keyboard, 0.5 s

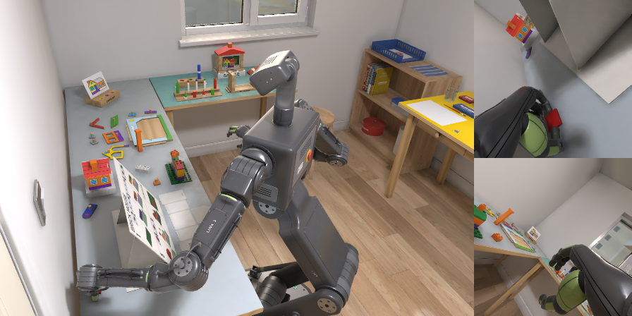R 21 998 1627, -43 71 56, -63 -68 38, 55, tips 15 12 124, 24 81 125, 6 81 125, -10 40 66, -22 39 60. L -431 1112 832, -16 99 -4, 28 1 -96, 15, tips 17 -25 106, 18 -68 107, 6 -44 66, -9 -40 58, -21 -41 53. Base. Camera 1109, 2 56 83, 100 -3 0

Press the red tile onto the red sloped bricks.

R> a1 L> d20 r21 s6 i3 e1 j1 x2 thumb -1 1 0 index -1 -2 1 middle 0 -1 -1 ring -1 -1 0 little -1 0 0
